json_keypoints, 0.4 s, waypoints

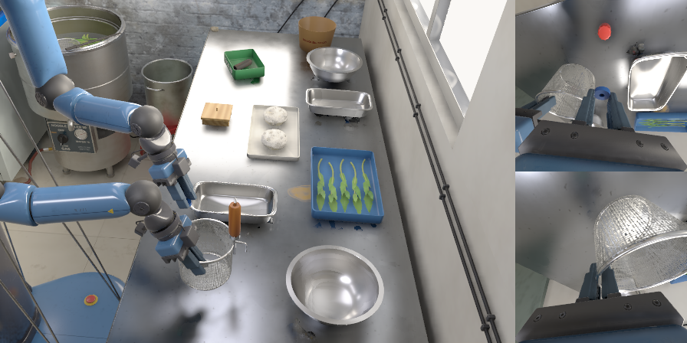R 546 -170 895, 50 -4 -87, 16 99 4, 10. L 488 2 938, 40 -17 -90, 37 93 -1, 25. Base. Camera 690 -899 1796, -2 77 -64, 100 7 4
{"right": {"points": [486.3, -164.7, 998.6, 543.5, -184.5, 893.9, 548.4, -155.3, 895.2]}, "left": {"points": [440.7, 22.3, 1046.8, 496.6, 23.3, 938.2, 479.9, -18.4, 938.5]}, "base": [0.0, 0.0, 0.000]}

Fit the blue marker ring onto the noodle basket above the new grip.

{"right": {"points": [487.0, -164.0, 997.7, 544.7, -180.0, 893.3, 548.0, -160.2, 894.0]}, "left": {"points": [511.6, -25.9, 1170.9, 559.9, -46.4, 1062.6, 548.8, -63.2, 1062.7]}}
